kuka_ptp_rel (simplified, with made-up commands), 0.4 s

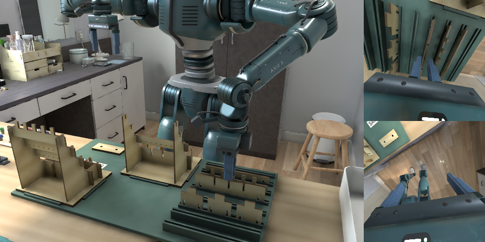R joints 87 59 -72 138 -80 101 -100, 298 -199 312, 1 0 -100, 0 -100 0, 110. L joints 82 66 -111 88 87 -61 -51, 443 416 80, 1 0 -100, -97 -26 -1, 16. Torso joints 485. Base. Camera 1035 727 487, -73 -57 -38, -61 79 -1

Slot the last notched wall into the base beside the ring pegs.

R: PTP_REL {A1 -0.11, A2 0.06, A3 -0.07, A4 0.11, A5 -0.16, A6 -0.09, A7 0.02}
L: PTP_REL {A1 -2.12, A2 -2.55, A3 -2.04, A4 -3.05, A5 0.42, A6 3.97, A7 -0.17}
SET_torso({t1 0.9})
